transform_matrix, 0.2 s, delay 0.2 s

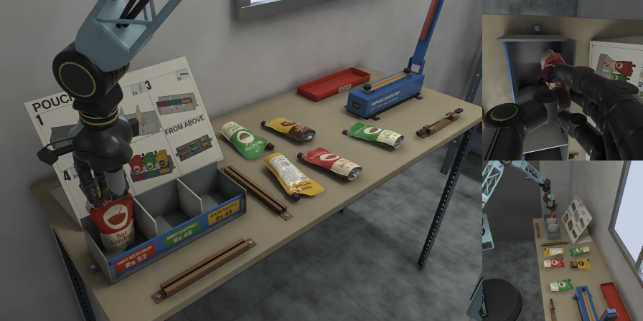R 778 319 161, 23 -5 -97, 94 -23 24, 0, tips 0 -4 173, 30 -3 175, 0 18 183, -30 -2 175. Base. Camera 197 632 642, 52 -64 -56, -78 -63 0
matrix: 0.239 0.942 0.235 0.778 0.971 -0.233 -0.053 0.319 0.005 0.240 -0.971 0.161; gripper: 0.000; thumb: 0.000 -0.004 0.173; index: 0.030 -0.003 0.175; middle: 0.000 0.018 0.183; ring: -0.030 -0.002 0.175
base: 0.000 0.000 0.000

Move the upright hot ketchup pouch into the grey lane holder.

matrix: 0.239 0.942 0.235 0.777 0.971 -0.233 -0.052 0.319 0.006 0.241 -0.971 0.159; thumb: 0.000 0.001 0.171; index: 0.030 -0.001 0.176; middle: 0.000 0.000 0.176; ring: -0.030 0.001 0.176
